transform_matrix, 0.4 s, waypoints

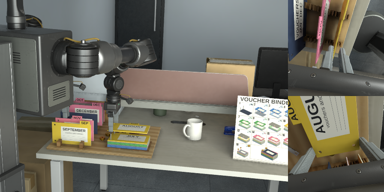R 546 -107 857, 0 0 -100, -96 -30 0, 104. L 419 77 916, 1 -3 -100, -96 -29 0, 14. Base. Camera -981 -973 1489, 87 41 -27, 43 -90 3
right matrix: 0.295 -0.955 -0.002 0.546 -0.955 -0.295 -0.003 -0.107 0.003 0.002 -1.000 0.857; gripper: 0.104
left matrix: 0.294 -0.956 0.013 0.419 -0.955 -0.294 -0.033 0.077 0.035 -0.002 -0.999 0.916; gripper: 0.014
base: 0.000 0.000 0.000

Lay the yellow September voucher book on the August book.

right matrix: 0.295 -0.956 -0.001 0.546 -0.956 -0.295 -0.004 -0.108 0.003 0.002 -1.000 0.854; gripper: 0.095
left matrix: 0.303 -0.953 0.007 0.419 -0.952 -0.303 -0.042 0.076 0.042 0.007 -0.999 0.909
